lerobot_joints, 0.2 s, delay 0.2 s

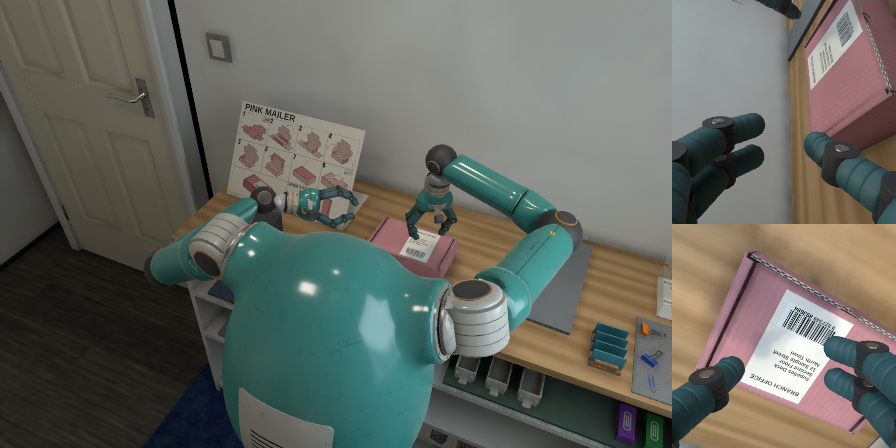R joints 84 38 -63 97 81 -93 -45, 459 -41 964, 8 5 -100, -49 87 1, 51, tips 0 -34 146, 12 33 146, -12 34 147. L joints 10 51 -7 116 102 -39 -34, 448 176 973, 52 -83 -22, -34 4 -94, 25, tips 0 21 145, 12 -20 147, -12 -20 147. Torso joints 486. Base. Camera -584 -287 1890, 68 33 -65, 43 -90 -1
{"right_j1.pos": 83.5, "right_j2.pos": 38.2, "right_j3.pos": -62.7, "right_j4.pos": 97.4, "right_j5.pos": 80.9, "right_j6.pos": -93.0, "right_j7.pos": -44.8, "right_grip.pos": 40, "right_thumb_x.pos": 0.0, "right_thumb_y.pos": -34.4, "right_thumb_z.pos": 145.8, "right_index_x.pos": 11.5, "right_index_y.pos": 33.3, "right_index_z.pos": 146.4, "right_middle_x.pos": -11.5, "right_middle_y.pos": 34.0, "right_middle_z.pos": 146.7, "left_j1.pos": 10.0, "left_j2.pos": 50.5, "left_j3.pos": -7.4, "left_j4.pos": 116.3, "left_j5.pos": 101.9, "left_j6.pos": -39.4, "left_j7.pos": -33.9, "left_grip.pos": 20, "left_thumb_x.pos": 0.0, "left_thumb_y.pos": 21.4, "left_thumb_z.pos": 145.4, "left_index_x.pos": 11.5, "left_index_y.pos": -20.3, "left_index_z.pos": 146.5, "left_middle_x.pos": -11.5, "left_middle_y.pos": -20.4, "left_middle_z.pos": 146.5, "t1.pos": 486.1, "forward.pos": 0.0, "left.pos": 0.0, "turn_left.pos": 0.0}

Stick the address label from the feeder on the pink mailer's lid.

{"right_j1.pos": 72.4, "right_j2.pos": 58.5, "right_j3.pos": -52.2, "right_j4.pos": 115.4, "right_j5.pos": 83.2, "right_j6.pos": -84.5, "right_j7.pos": -39.8, "right_grip.pos": 40, "right_thumb_x.pos": 0.0, "right_thumb_y.pos": -35.1, "right_thumb_z.pos": 146.0, "right_index_x.pos": 11.5, "right_index_y.pos": 32.9, "right_index_z.pos": 146.6, "right_middle_x.pos": -11.5, "right_middle_y.pos": 33.1, "right_middle_z.pos": 146.7, "left_j1.pos": 10.0, "left_j2.pos": 50.5, "left_j3.pos": -7.5, "left_j4.pos": 116.2, "left_j5.pos": 101.9, "left_j6.pos": -39.4, "left_j7.pos": -34.0, "left_grip.pos": 19, "left_thumb_x.pos": 0.0, "left_thumb_y.pos": 20.7, "left_thumb_z.pos": 145.3, "left_index_x.pos": 11.5, "left_index_y.pos": -19.7, "left_index_z.pos": 146.4, "left_middle_x.pos": -11.5, "left_middle_y.pos": -19.6, "left_middle_z.pos": 146.4, "t1.pos": 486.2, "forward.pos": 0.0, "left.pos": 0.0, "turn_left.pos": 0.0}
